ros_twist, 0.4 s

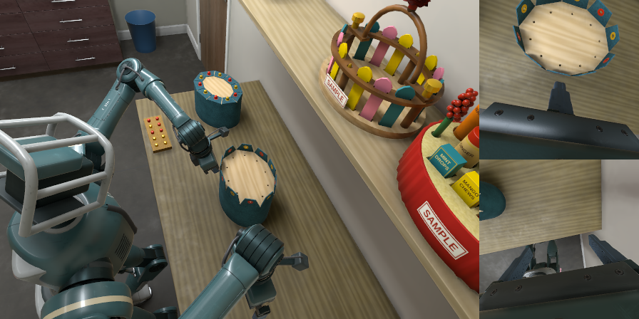R 385 -288 413, 0 0 -100, 0 -100 0, 110. L 442 135 253, 34 0 -94, 0 -100 0, 0. Base. Camera 263 -437 1080, 26 56 -79, 94 -33 7

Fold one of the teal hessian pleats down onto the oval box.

right_twist: {linear: {x: 0.000, y: 0.000, z: 0.000}, angular: {x: 0.00, y: 0.00, z: 0.00}}
right_gripper: {position: 0.110}
left_twist: {linear: {x: 0.117, y: 0.005, z: -0.134}, angular: {x: 0.00, y: 0.00, z: 0.00}}
left_gripper: {position: 0.000}
cmd_vel: {linear: {x: 0.000, y: 0.000}, angular: {z: 0.000}}
